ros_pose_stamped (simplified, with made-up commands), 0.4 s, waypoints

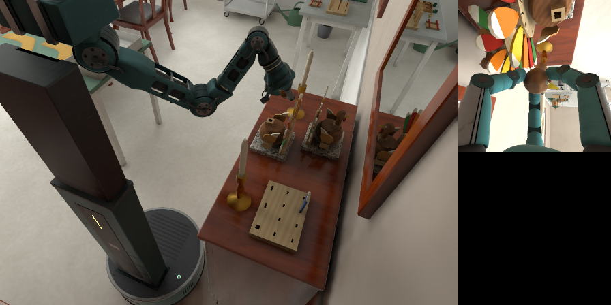R 408 -462 288, 53 -20 -83, 62 76 21, 30, tips 0 -22 151, 23 13 151, -19 11 152. Base. Camera -432 -580 899, 61 23 -76, 39 -92 3
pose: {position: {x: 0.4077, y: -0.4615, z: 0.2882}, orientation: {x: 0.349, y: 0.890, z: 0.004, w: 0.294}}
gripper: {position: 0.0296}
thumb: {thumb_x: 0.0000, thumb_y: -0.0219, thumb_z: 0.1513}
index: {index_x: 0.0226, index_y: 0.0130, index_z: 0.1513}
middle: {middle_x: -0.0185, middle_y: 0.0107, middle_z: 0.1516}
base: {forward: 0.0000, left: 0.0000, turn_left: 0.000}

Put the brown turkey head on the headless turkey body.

pose: {position: {x: 0.4174, y: -0.4411, z: 0.2604}, orientation: {x: 0.242, y: 0.956, z: -0.067, w: 0.150}}
gripper: {position: 0.0150}
thumb: {thumb_x: 0.0000, thumb_y: -0.0029, thumb_z: 0.1423}
index: {index_x: -0.0034, index_y: -0.0020, index_z: 0.1364}
middle: {middle_x: 0.0075, middle_y: -0.0023, middle_z: 0.1356}
base: {forward: 0.0002, left: 0.0000, turn_left: 0.000}
